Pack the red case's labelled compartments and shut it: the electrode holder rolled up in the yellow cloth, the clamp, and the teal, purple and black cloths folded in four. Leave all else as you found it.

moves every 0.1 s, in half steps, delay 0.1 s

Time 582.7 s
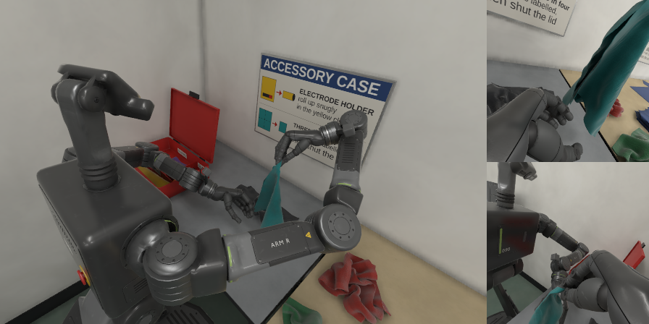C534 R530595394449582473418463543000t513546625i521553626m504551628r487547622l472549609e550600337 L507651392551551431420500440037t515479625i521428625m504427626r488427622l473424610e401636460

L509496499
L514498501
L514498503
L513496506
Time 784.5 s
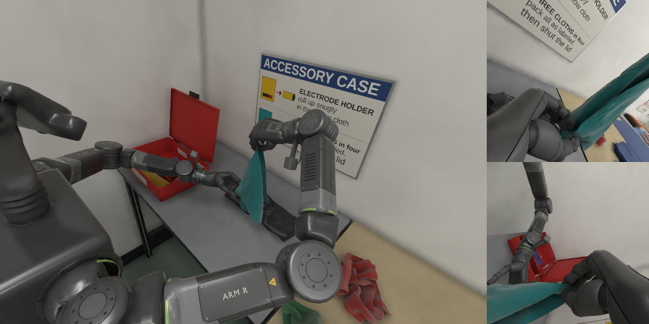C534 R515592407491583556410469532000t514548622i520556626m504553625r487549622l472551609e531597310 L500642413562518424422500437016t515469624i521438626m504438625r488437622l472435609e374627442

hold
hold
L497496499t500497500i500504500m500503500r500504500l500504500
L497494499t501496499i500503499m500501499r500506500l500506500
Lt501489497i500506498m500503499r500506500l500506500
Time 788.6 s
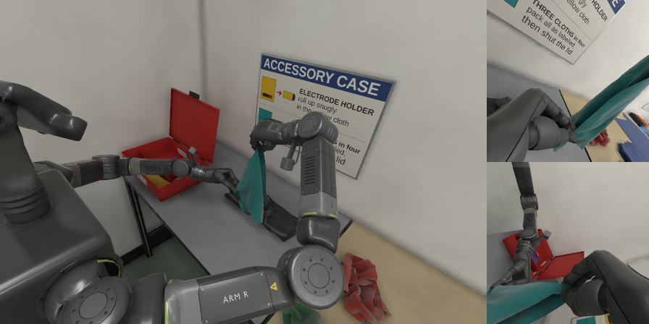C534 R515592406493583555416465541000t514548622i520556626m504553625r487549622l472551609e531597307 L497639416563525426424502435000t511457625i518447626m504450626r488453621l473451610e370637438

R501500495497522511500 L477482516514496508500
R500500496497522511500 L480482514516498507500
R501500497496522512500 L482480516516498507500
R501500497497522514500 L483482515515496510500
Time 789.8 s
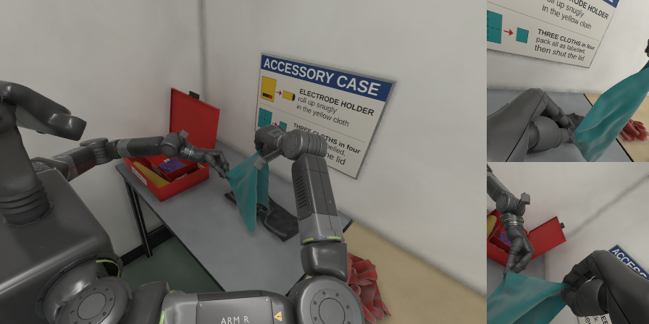C534 R517594404497586551456453576000t515548622i520556626m504553624r487549622l472551609e533597293 L487630426561556444428510432000t511458625i518447626m504451626r488453621l473451610e363623443

R501504495497524511500 L489480509516496507500
R501504495497522511500 L491480508514496508500
R500506496497522511500 L491480508514496508500
R502508496496522512500 L489482509517496509500
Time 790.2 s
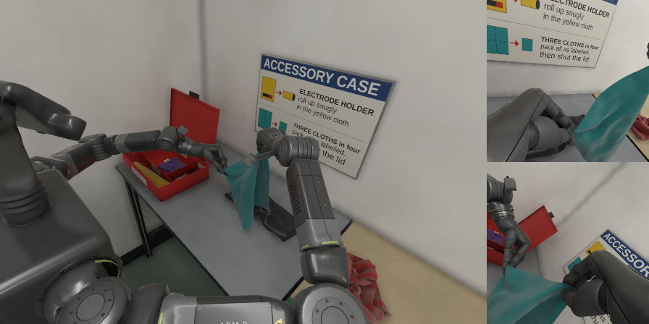C534 R518596404498587550473452583000t515548622i520556626m504553624r487549622l472551609e533596289 L485626428559565453429514431000t511458625i518447626m504451626r488453621l473451610e363619444

R502506496496522512500 L491480508517496509500
R501506497496522512500 L492480507514496508500
R501506497497524511500 L492480507514496508500
R501508495497524511500 L493482504514496508500
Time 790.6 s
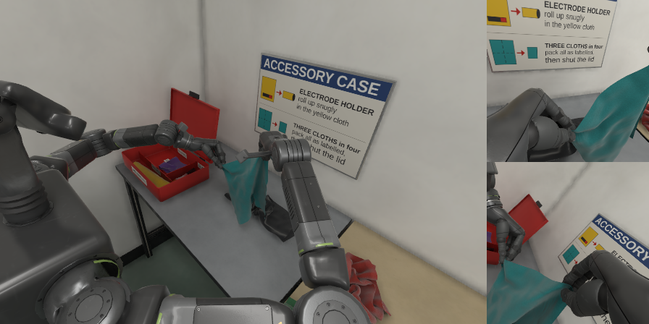C534 R519597403498588548489453587000t515548622i520556626m504553624r487549622l472551609e533595288 L484624430557572461430517430000t511458625i518448626m504451626r488453621l473451610e364616444

R501508495497522511500 L493480504514496508500
R502510496496522512500 L495480503516496507500e509474504
R501510497496522512500e499490498 L496480505516496507500
R501510497496522512500e500492496 L496480505514498508500
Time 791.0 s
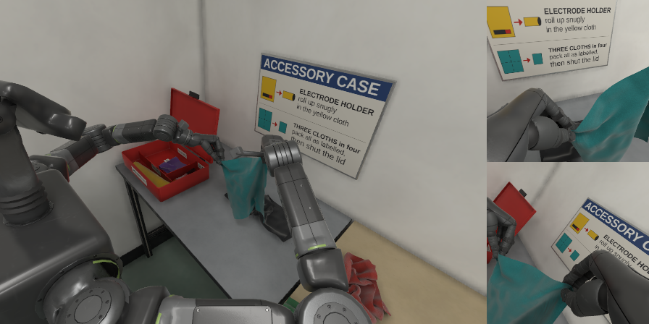C534 R520600403498589545510455589000t515548622i520557626m504553624r487549622l472551609e533593286 L483620432554580472432521430000t511458625i518448626m504451626r488453621l473451610e366611445

R501510495497522511500e499494498 L496480505514498508500
R501512495497524511500 L497480502515496510500
R502510496497524511500 L498476501517496509500
R501512497496522512500 L498478501516496507500
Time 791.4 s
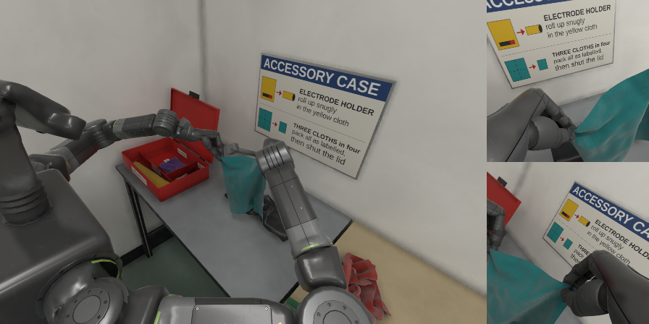C534 R520603402498590544525458587000t515548622i520557626m504552624r487549622l472551609e533592286 L482617433549585480432524431000t511458625i518448626m504451626r488453621l473451610e368607445

R501512497496522512500 L499480503516496507500
R501514497496522512500 L500478500514496508500
R501514495497522511500 L502478499514496508500
R503514493497522511500 L502476499514496508500
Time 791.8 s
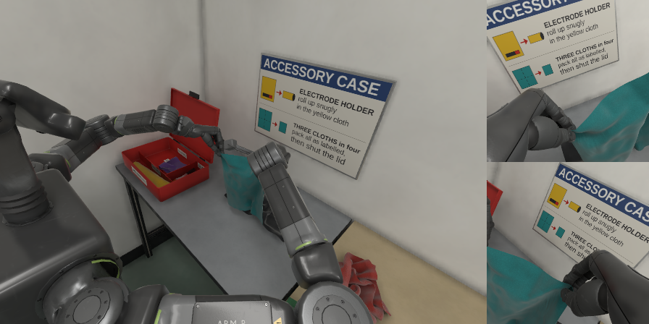C534 R521606402497591542543463583000t515548622i520557626m504552624r487549622l472551609e533592287 L482613434545589491432527432000t511458625i518448626m504451626r488453621l473451610e371603446

R502512496497522511500 L503478498514496508500
R501510497496518509500 L503482498513498506500
R499506498497512507500 L502488499509498504500
hold
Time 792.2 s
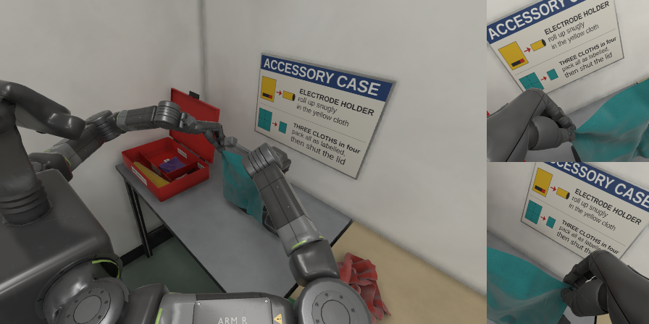C534 R522609401496591540557469576000t515548622i520557626m504552624r487549622l472551609e533593289 L483609434541591501432531433000t511458625i518448626m504451626r488453621l473451610e376598445

hold
L497496499
hold
hold
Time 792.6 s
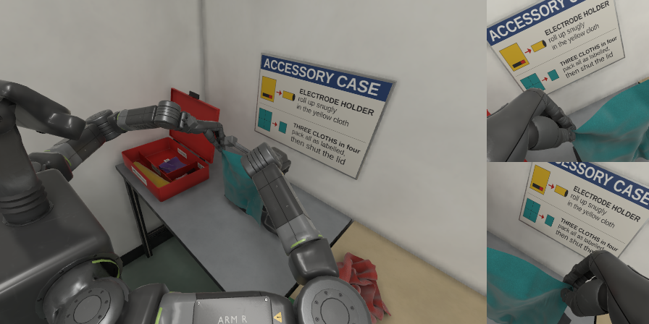C534 R522609401496592540558469576000t515548622i520557626m504552624r487549622l472551609e533593289 L483609434541591501433531433000t511458625i518448626m504451626r488453621l473451610e377598445

hold
hold
hold
R499498498 L497498502
R500498496
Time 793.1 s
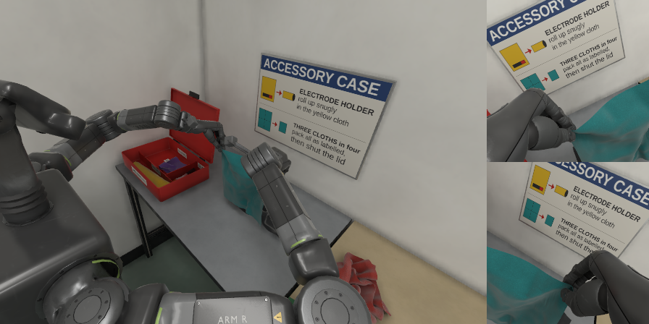C534 R522609401496592540557469576000t515548622i520557626m504552624r487549622l472551609e533593289 L483609435541591501433531433000t511458625i518448626m504451626r488453621l473451610e376598445

R501498495 L494496501
L494496501
R501498497 L494498501
R502498496 L496498500
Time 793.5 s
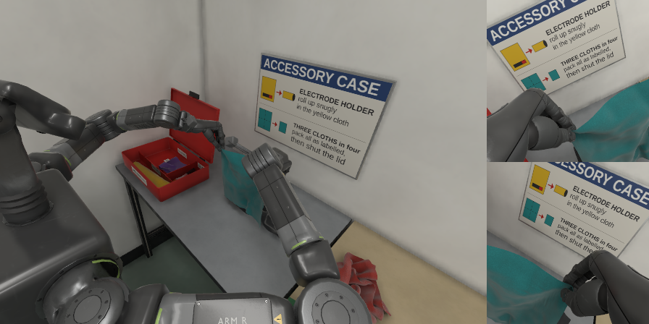C534 R522609400496592540557469576000t515548622i520557626m504552624r487549622l472551609e533593289 L482609435541591501433531433000t511458625i518448626m504451626r488453621l473451610e375598445

R502498496 L496498500
R501498495 L494498501
L494498501
R500498496 L494498501
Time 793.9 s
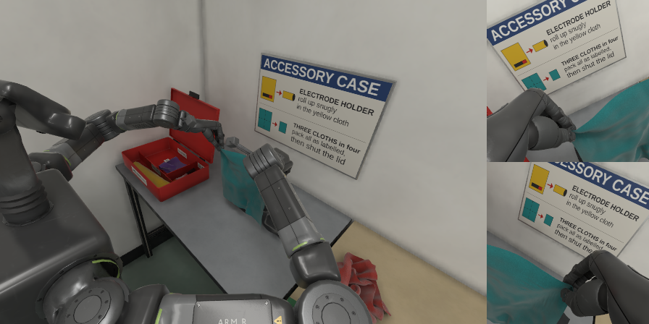C534 R523609400496592540558469576000t515548622i520557626m504552624r487549622l472551609e533593288 L482609436541591501433531433000t511458625i518448626m504451626r488453621l473451610e375598445

hold
hold
hold
hold
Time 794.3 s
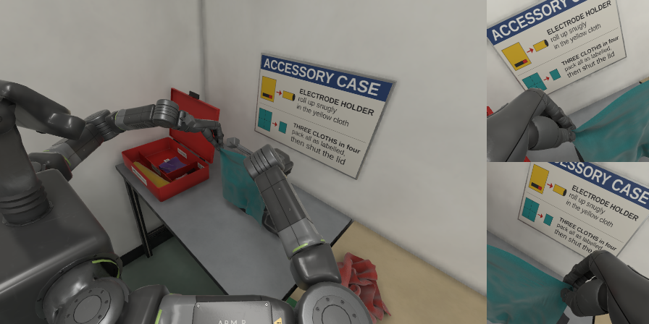C534 R523609399496592540557469576000t515548622i520557626m504552624r487549622l472551609e533593288 L481609436541591501433531433000t511458625i518448626m504451626r488453621l473451610e374598445

hold
L497500499
hold
hold
hold
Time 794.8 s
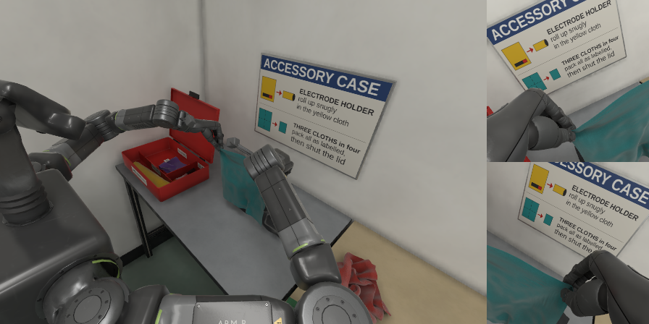C534 R523609399496592540557469576000t515548622i520557626m504552624r487549622l472551609e533593288 L481609436541591501433531433000t511458625i518448626m504451626r488453621l473451610e374598445

R502506503 L502506503
R506516506 L504516507
R509528511 L509530511
R511536514e501512506 L511536514
R514542515e501514506 L512542516e504518500
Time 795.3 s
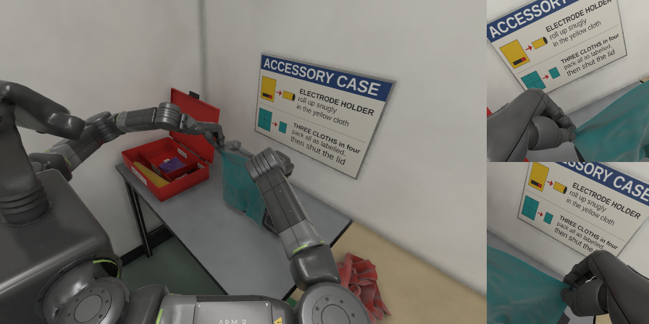C534 R525612401496592540557469576000t515548622i520557626m504552624r487549622l472551609e533595288 L483612438541591501433531433000t511458625i518448626m504451626r488453621l473451610e375600445

R513544513e500518504 L511546514e500518500
R507546508e501520502 L505546509
R500548500 L499546503501500502500
R493546492 L491546494499500503500
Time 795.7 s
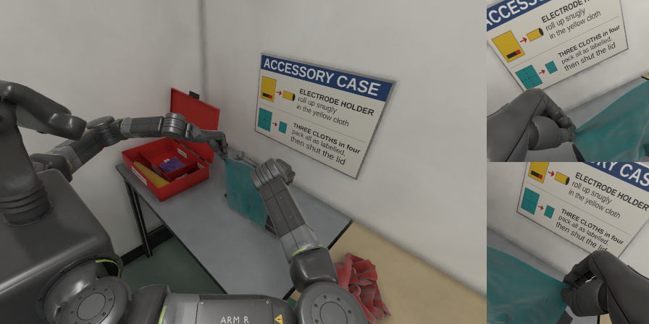C534 R527624404496592540557469576000t515548622i520557626m504552624r487549622l472551609e533599289 L485624441540591501432531433000t511458625i518448626m504451626r488453621l473451610e374606445

R486546485498500501500 L486546485
R481544481 L481546481498500501500
R478544476498500504500 L479544477497500502500
R476540472498500504500 L475540473498500504500
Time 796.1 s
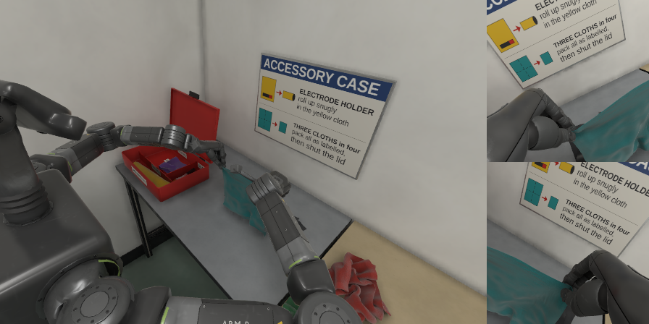C534 R525633401495592539558471576000t515548622i520557626m504552624r487549622l472551609e533604286 L483634438539592500432529433000t511458625i518448626m504451626r488453621l473451610e372611445

R475536471495500503500 L474536472498500504500
R474536472495500503500 L472538470496500505500
R472536470495500503500e498506485 L472536470496500505500
R472536470495500503500 L472536470496500505500
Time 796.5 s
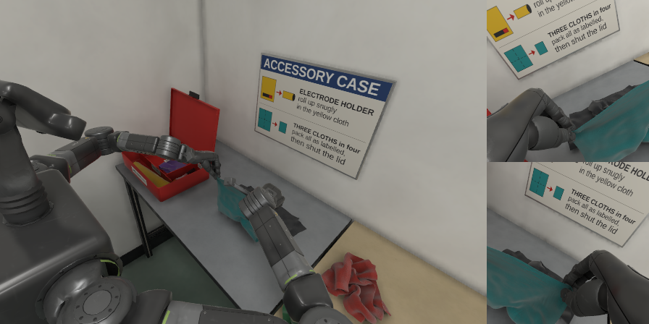C534 R519642395493593536558474577000t515548622i520557626m504552624r487549622l472551609e533606282 L477642432536593498431525432000t511458625i518448626m504451626r488453621l473451610e369615445

R472536470495500503500 L472536470496500505500e486510499
R472536470496500505500 L472536470496500505500
R471536468496500505500 L472536470496500505500
R474536469495500503500 L472536470
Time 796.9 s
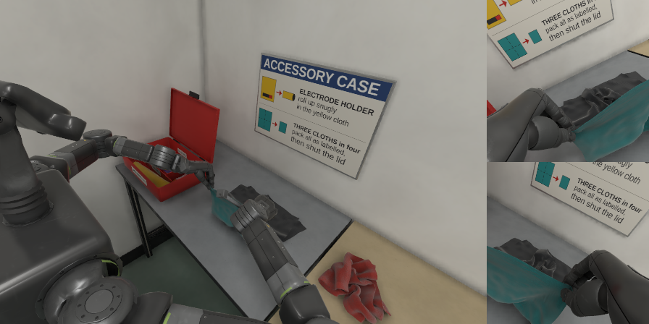C534 R514650389490594533559478578000t516548622i520557626m504552624r487549622l472551609e532609278 L472650426534594495431521431000t511458625i518448626m504451626r488453621l473451610e366618444

R472536470495500503500 L472536470495500503500
R471534468495500503500 L471534468496500505500
R470532466495500503500 L470534466496500505500
R470532466495500503500 L470532466498500504500
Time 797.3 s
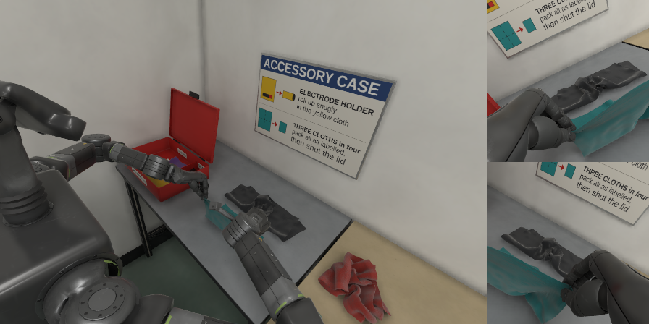C534 R509657383488595531559482578000t516548622i520557626m504552624r487549622l472551609e532611276 L467657420531595493430518431000t511458625i518448626m504451626r488453621l473451610e364621443

R470532466497500502500 L470532466498500504500
R470532466497500502500 L470532466496500505500e489512497
R470530466496500505500 L469530467e488510496
R469530467496500505500 L469530467497500502500
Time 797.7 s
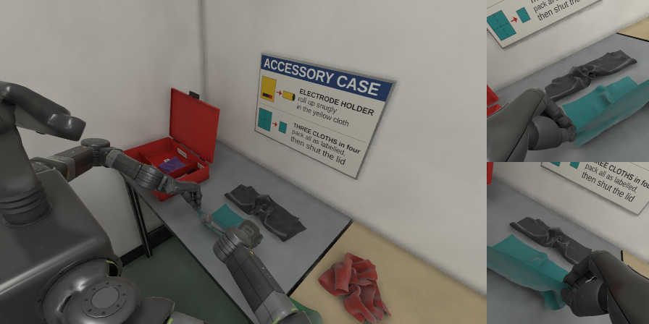C534 R503664376487595528560485579000t516548622i520557626m504552624r487549622l472551609e531614272 L461664413529595490430514430000t511458625i518448626m504451626r488453621l473451610e362625442

R469530467495500503500 L470530466495500503500
R471530468 L471530468496500505500
R475526471497500502500e497506490 L474526472498500504500
R479520477 L479522477498502504500
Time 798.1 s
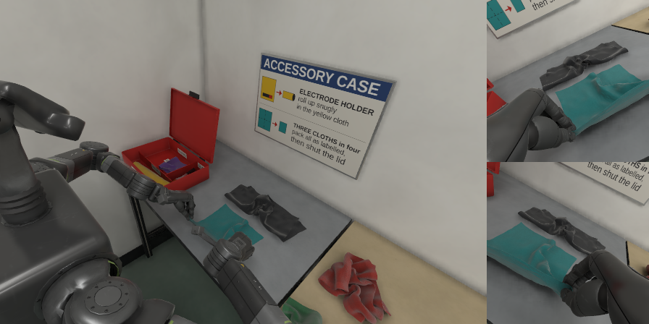C534 R497670369484596525560489579000t516548622i520557626m504552624r487549622l472551609e530617269 L455670406527596488430511430000t511458625i518448626m504451626r488453621l473451610e360629441

R485514483497500502500 L485516483
R492508491 L490508492498500501500
hold
hold
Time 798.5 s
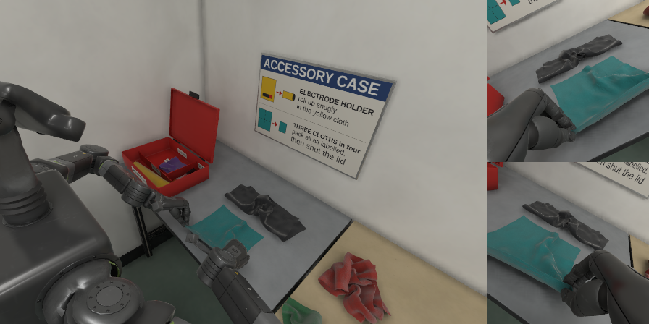C534 R494674365483596523560491579000t516548622i520557626m504552624r487549622l472551609e529618268 L452674402525596486429509430000t511458625i518448626m504451626r488453621l473451610e358631440

L500498500
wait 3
R498498501 L501500502
R499500503
hold
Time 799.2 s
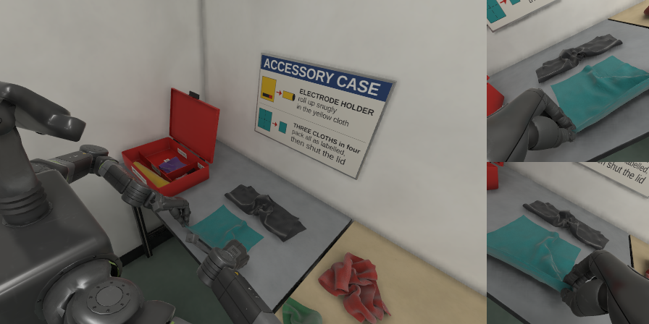C534 R494674365483596523560491579000t516548622i520557626m504552624r487549622l472551609e529618268 L452674402525596486429509430000t511458625i518448626m504451626r488453621l473451610e359631440

hold
hold
R503494505498502501500 L504494507499500503500
R510488513495502503500 L511488514497500507500
R517484520490504506500 L518484522493500511500e518472510
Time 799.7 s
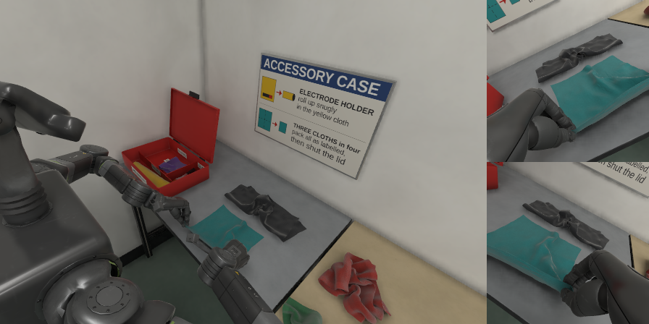C534 R494674366483596523561492579000t516548622i520557626m504552624r487549622l472551609e529618269 L452674403525596486429508430000t511458625i518448626m504451626r488453621l473451610e359631440

R521482527486506508500 L524480528491500512500e523468512
R523478530485506509500 L527478533489500513500e523468512
R526478531484506508500 L528478535489500516500
R527480533483506510500 L531480535487500517500
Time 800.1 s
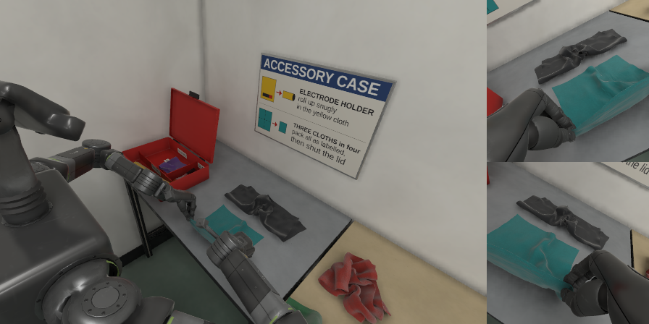C534 R499670372478596514564504577000t516548621i520557626m504552624r487549622l472551609e532614278 L457670409515597479429496430000t511458625i518448626m504451626r488453621l473451610e365624443

R528484535482504513500 L532484537486500515500
R529488536482502513500 L533490539486500515500
R530492538482500513500 L533492539484500516500
R529496536483500515500 L533496539484500516500
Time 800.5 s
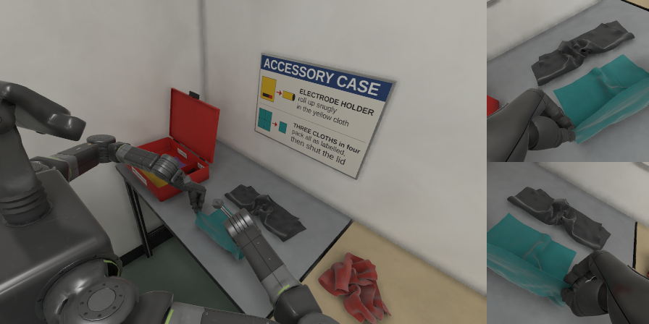C534 R504668378470595503565517574000t516548621i520557626m504552624r487549622l472551609e533612284 L463668416505596471430482431000t511458625i518448626m504451626r488453621l473451610e370621444

R529500536483500515500e501488548 L531498540484500516500
R528504535485500514500 L529504536485500514500
R527508533487500513500 L529508536487500513500
R526516531486502511500 L528514535488498512500
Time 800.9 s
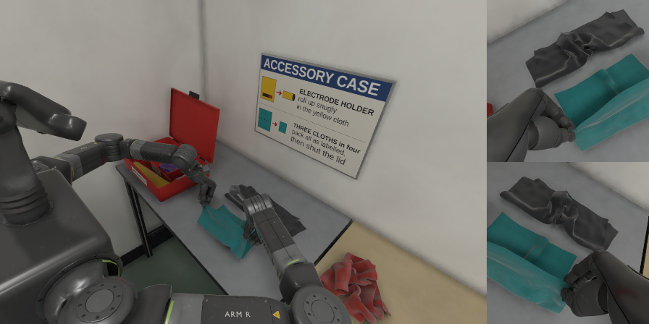C534 R510668386459591491561535571000t516548621i520557626m504552624r487549622l472551609e533610297 L470668424492591458433464435000t511458625i518448626m504451626r488453621l473451610e380619443

R526520531486502511500 L528518535488498512500e544498492
R525524529487500510500 L527524533488500512500e546500491
R522524529489500509500 L526526531490500511500
R521528527492500507500 L525528529494500509500
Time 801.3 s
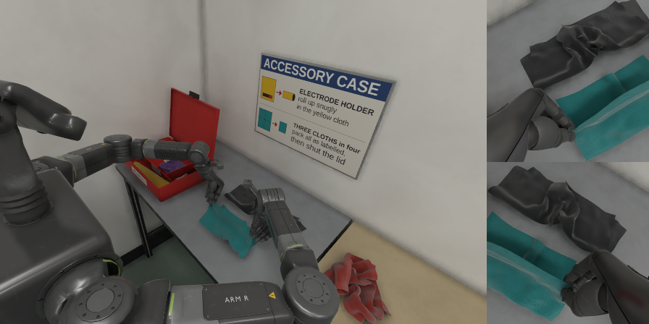C534 R516673392452586482558547566000t516548621i520557626m504552624r487549622l472551609e531613307 L476673431485586451437453438000t511458625i518448626m504451626r488453621l473451610e389620441

R520528525496500505500 L522528529494500506500
R520528521495500503500 L520528525496500505500
R517526520495500503500 L518526522498500504500
R512520516 L513522518498500504500
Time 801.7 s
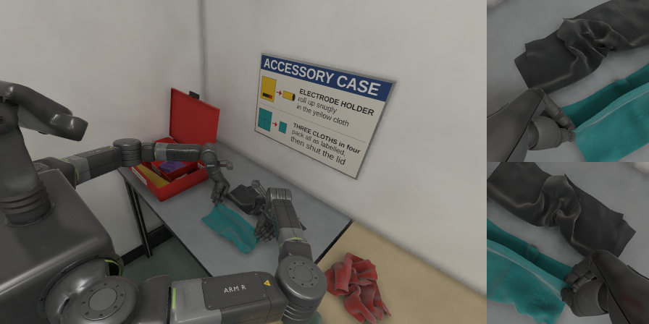C534 R520679397448583478556552564000t516548621i520557626m504552624r487549622l472551609e529616314 L481679437480582447439447440000t511458625i518448626m504451626r488453621l473451610e397622438

R509514511498500501500 L510516513
R505506504 L504506507
hold
L497498499
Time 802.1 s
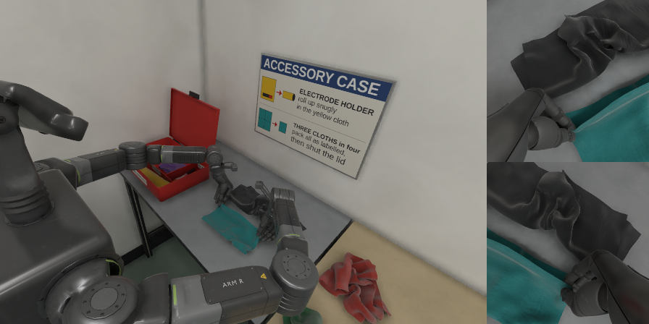C534 R522682400447582477555554563000t516548621i520557626m504552624r487549622l472551609e528617317 L483682440479581446440446441000t511458625i518448626m504451626r488453621l473451610e400623436

hold
hold
R501500502 L502500503
R503502505t502513494 L507500508t506473489
